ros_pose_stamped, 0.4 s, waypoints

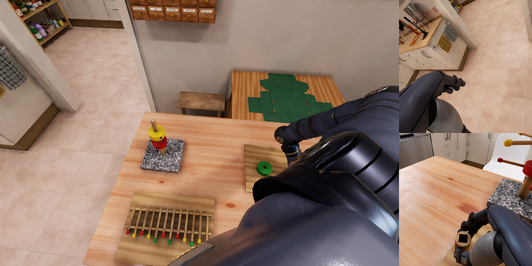R 97 -603 66, -25 -49 -84, -89 46 0, 21, tips 15 29 124, 24 64 126, 6 65 125, -10 43 56, -22 42 51. L 497 384 507, 0 0 -100, -100 0 0, 96, tips 15 12 123, 21 -106 124, 4 -106 125, -13 -107 122, -28 -104 102. Base. Head -35 53. Camera 110 -43 769, 49 -35 -80, -58 -81 0
right_pose: {position: {x: 0.0967, y: -0.6030, z: 0.0655}, orientation: {x: 0.498, y: -0.819, z: 0.149, w: 0.241}}
right_gripper: {position: 0.0207}
right_thumb: {thumb_x: 0.0151, thumb_y: 0.0285, thumb_z: 0.1243}
right_index: {index_x: 0.0240, index_y: 0.0637, index_z: 0.1256}
right_middle: {middle_x: 0.0058, middle_y: 0.0648, middle_z: 0.1255}
right_ring: {ring_x: -0.0100, ring_y: 0.0431, ring_z: 0.0559}
right_little: {little_x: -0.0218, little_y: 0.0416, little_z: 0.0514}
left_pose: {position: {x: 0.4966, y: 0.3836, z: 0.5068}, orientation: {x: 0.707, y: -0.707, z: 0.000, w: 0.000}}
left_gripper: {position: 0.0960}
left_thumb: {thumb_x: 0.0151, thumb_y: 0.0120, thumb_z: 0.1231}
left_index: {index_x: 0.0211, index_y: -0.1057, index_z: 0.1242}
left_middle: {middle_x: 0.0040, middle_y: -0.1062, middle_z: 0.1253}
left_ring: {ring_x: -0.0125, ring_y: -0.1069, ring_z: 0.1215}
left_little: {little_x: -0.0281, little_y: -0.1044, little_z: 0.1022}
base: {forward: 0.0000, left: 0.0000, turn_left: 0.000}
head: {pan: -0.619, tilt: 0.929}

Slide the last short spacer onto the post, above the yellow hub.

right_pose: {position: {x: 0.1874, y: -0.5146, z: 0.1282}, orientation: {x: 0.322, y: -0.914, z: 0.080, w: 0.234}}
right_gripper: {position: 0.0062}
right_thumb: {thumb_x: 0.0163, thumb_y: 0.0461, thumb_z: 0.1188}
right_index: {index_x: 0.0227, index_y: 0.0539, index_z: 0.1227}
right_middle: {middle_x: 0.0056, middle_y: 0.0568, middle_z: 0.1225}
right_ring: {ring_x: -0.0101, ring_y: 0.0435, ring_z: 0.0556}
right_little: {little_x: -0.0212, little_y: 0.0407, little_z: 0.0522}
left_pose: {position: {x: 0.4965, y: 0.3836, z: 0.5067}, orientation: {x: 0.707, y: -0.707, z: 0.000, w: 0.000}}
head: {pan: -0.617, tilt: 0.929}
